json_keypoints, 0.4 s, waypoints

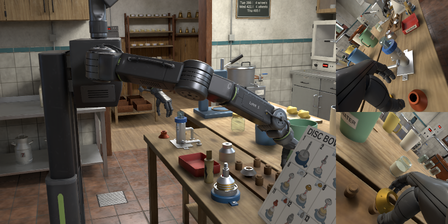R 681 -285 90, 0 0 -100, 99 15 0, 53, tips 13 5 105, 20 71 105, 5 71 105, -8 34 50, -18 33 45. L 320 422 122, 0 0 -100, -71 71 0, 44, tips 13 -11 105, 20 -68 106, 5 -68 105, -9 -34 56, -18 -33 50. Base. Camera 156 -1349 546, 10 97 -23, 99 -11 -2
{"right": {"points": [681.2, -284.8, 210.4, 644.8, -290.7, 90.5, 717.1, -279.8, 90.3], "thumb": [13.1, 5.5, 104.8], "index": [20.2, 71.3, 105.4], "middle": [5.1, 71.2, 105.5], "ring": [-8.1, 34.1, 50.4], "little": [-17.7, 32.8, 45.2]}, "left": {"points": [319.8, 422.2, 241.7, 297.5, 444.8, 121.6, 342.9, 399.5, 121.7], "thumb": [12.7, -11.1, 104.5], "index": [19.6, -67.7, 105.5], "middle": [5.2, -68.0, 105.2], "ring": [-8.5, -34.1, 56.0], "little": [-18.2, -32.7, 50.5]}, "base": [0.0, 0.0, 0.000]}

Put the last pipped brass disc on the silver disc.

{"right": {"points": [664.1, -285.4, 306.9, 636.6, -274.1, 187.0, 690.7, -296.2, 186.8], "thumb": [13.2, 14.1, 104.8], "index": [19.9, 67.5, 105.4], "middle": [5.1, 67.2, 104.4], "ring": [-8.1, 34.1, 48.6], "little": [-17.7, 33.7, 44.0]}, "left": {"points": [319.6, 422.5, 241.7, 297.1, 445.2, 121.6, 342.9, 399.6, 121.8], "thumb": [12.8, -10.8, 104.5], "index": [19.6, -67.9, 105.5], "middle": [5.2, -68.4, 105.3], "ring": [-8.6, -34.3, 55.9], "little": [-17.9, -32.7, 50.8]}, "base": [0.0, -0.3, 0.000]}
